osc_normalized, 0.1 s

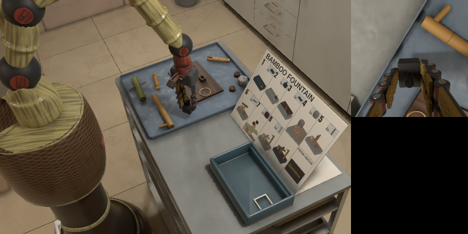R 550 88 81, 0 1 -100, -78 63 0, 35. Base. Camera 514 -993 1135, -1 70 -72, 99 -10 -12

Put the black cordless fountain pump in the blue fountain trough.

[0.059, -0.140, 0.039, 0.001, -0.001, -0.174, 0.60, 0.000, 0.000, 0.000]
